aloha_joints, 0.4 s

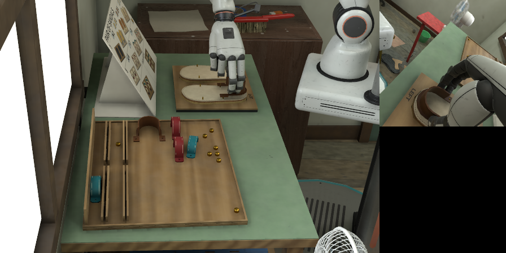R joints -9 13 126 22 71 -151, 394 174 66, -3 -1 -100, -39 92 0, 58, tips 21 25 177, 34 105 178, 9 105 178, -14 61 79, -31 59 72. Torso joints 533. Base. Camera 86 1765 923, 23 -81 -54, -96 -29 4
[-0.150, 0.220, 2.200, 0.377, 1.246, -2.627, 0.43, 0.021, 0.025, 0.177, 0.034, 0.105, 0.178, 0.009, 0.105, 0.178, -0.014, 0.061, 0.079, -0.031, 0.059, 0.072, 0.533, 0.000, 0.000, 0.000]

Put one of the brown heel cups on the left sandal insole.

[-0.151, 0.233, 2.205, 0.391, 1.229, -2.635, 0.32, 0.021, 0.035, 0.176, 0.033, 0.101, 0.178, 0.009, 0.099, 0.176, -0.014, 0.061, 0.079, -0.031, 0.059, 0.072, 0.533, 0.000, 0.000, 0.000]
